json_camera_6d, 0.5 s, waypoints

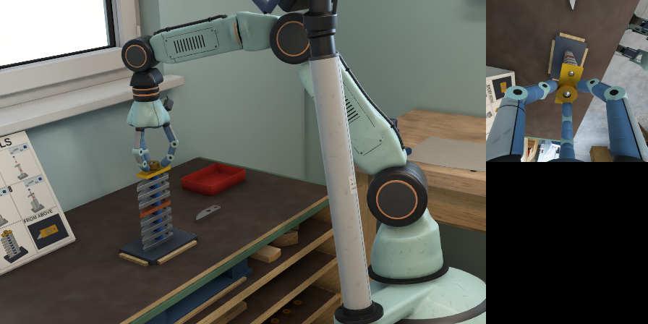R -210 0 1506, 4 95 32, 58 24 -78, 38, tips 0 -27 146, 23 13 146, -23 14 146. Base. Camera 707, -4 -95 -32
{"arm": {"position": [-0.210, 0.000, 1.506], "rotation": [0.812, -0.215, 0.543, 0.583, 0.236, -0.777], "gripper": 0.038, "thumb": [0.000, -0.027, 0.146], "index": [0.023, 0.013, 0.146], "middle": [-0.023, 0.014, 0.146]}, "base": [0.000, 0.000, 0.000]}

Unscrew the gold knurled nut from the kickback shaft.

{"arm": {"position": [-0.210, -0.001, 1.505], "rotation": [0.901, 0.104, -0.421, -0.432, 0.304, -0.849], "gripper": 0.039, "thumb": [0.000, -0.027, 0.146], "index": [0.024, 0.013, 0.147], "middle": [-0.023, 0.014, 0.146]}, "base": [0.000, 0.000, 0.000]}
